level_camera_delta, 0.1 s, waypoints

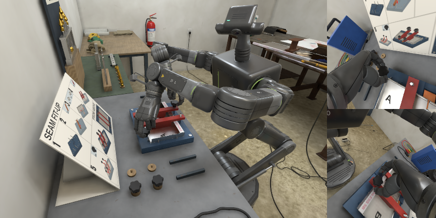R 62 441 757, 0 100 0, 59 0 -81, 50, tips 15 14 124, 24 79 126, 6 79 125, -10 40 66, -21 39 60. L -66 452 540, 1 100 0, 39 0 92, 31, tips 15 -23 124, 24 -68 126, 6 -69 125, -10 -42 56, -22 -42 51. Base. Camera 1353, 1 55 84, 100 -2 0

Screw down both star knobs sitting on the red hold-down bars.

R500510500500500500500t500500500i500500500m500500500r500500500l500499499 L490490530500472500484t501486497i499508498m500506498r499500500l501501501 B500501501
